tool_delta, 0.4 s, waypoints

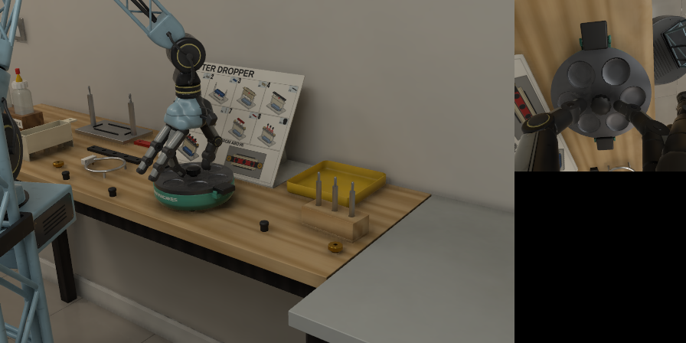R -173 548 1465, 0 100 1, -81 0 -59, 45, tips 0 -35 175, 30 124 157, 0 33 178, -30 125 157. Camera 636, -1 36 93, 100 3 0

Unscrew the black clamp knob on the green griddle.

R500500500500500498491t500506500i500499501m500494500r500501500
